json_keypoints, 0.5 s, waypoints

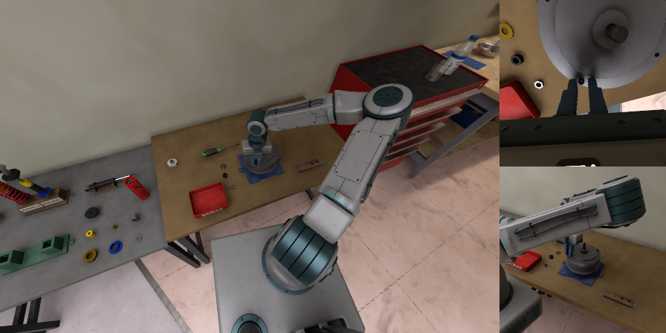R 467 4 118, -1 2 -100, -10 -100 -2, 14. Base. Head -12 55. Camera -7 134 797, 55 -12 -82, -22 -98 0
{"arm": {"points": [468.0, 1.5, 237.8, 468.7, 20.9, 118.1, 465.3, -13.4, 117.5]}, "base": [0.0, 0.0, 0.000], "head": [-0.217, 0.968]}

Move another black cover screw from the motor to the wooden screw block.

{"arm": {"points": [469.3, 4.9, 235.1, 479.1, 20.3, 115.3, 458.7, -7.4, 115.0]}, "head": [-0.216, 0.968]}
